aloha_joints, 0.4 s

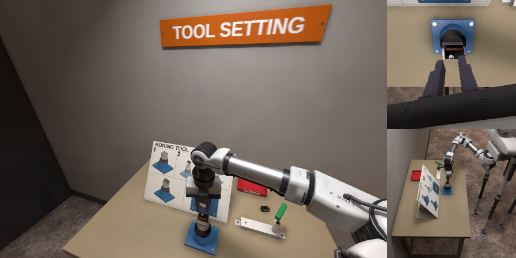R joints 66 106 -82 125 -72 88 61, 624 -9 171, 0 0 -100, -2 -100 0, 22. Torso joints 664. Base. Camera 262 5 640, 91 5 -41, 5 -100 0
[1.159, 1.851, -1.423, 2.178, -1.259, 1.528, 1.058, 0.20, 0.664, 0.000, 0.000, 0.000]

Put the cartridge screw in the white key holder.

[1.158, 1.844, -1.437, 2.184, -1.272, 1.517, 1.063, 0.20, 0.664, 0.000, 0.000, 0.000]
